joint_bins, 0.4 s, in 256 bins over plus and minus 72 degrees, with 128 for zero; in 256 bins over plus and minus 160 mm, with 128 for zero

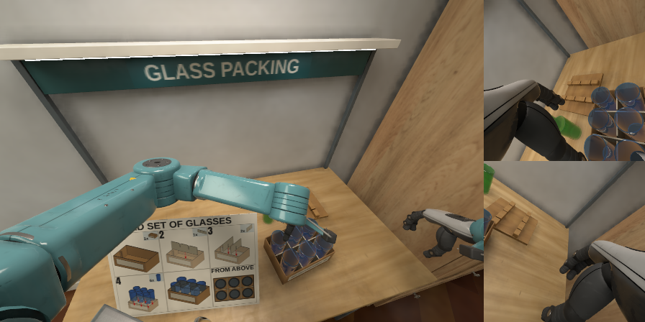R joints 65 77 -77 109 -118 46 -149, 466 -373 228, 0 0 -100, 98 17 0, 58, tips 15 10 124, 22 84 126, 4 83 125. L joints 71 12 -87 108 33 -91 83, 425 -34 232, 1 0 -100, -99 15 -1, 96, tips 15 12 123, 21 -104 125, 4 -106 125. Torso joints 466. Base. Camera 109 24 685, 75 22 -63, 28 -96 0

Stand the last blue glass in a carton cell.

done
